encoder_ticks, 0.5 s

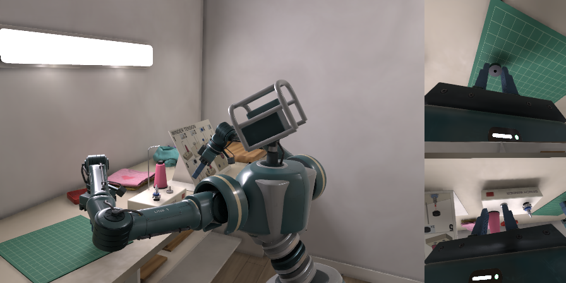R joints 107 19 -73 118 -94 88 -117, 367 44 133, 42 33 -85, -62 78 0, 31. L joints -17 92 34 109 97 -105 40, 351 456 37, 0 0 -100, -34 94 0, 26. Torso joints 224. Base. Camera -648 864 553, 73 -65 -21, -66 -75 3
3262,2264,1222,3393,981,3048,720,31,1852,3096,2432,3284,3154,855,2504,26,224,0,0,2048

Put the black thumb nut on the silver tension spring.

3263,2264,1223,3392,982,3048,720,31,1833,3178,2493,3277,3240,845,2687,20,223,0,0,2048
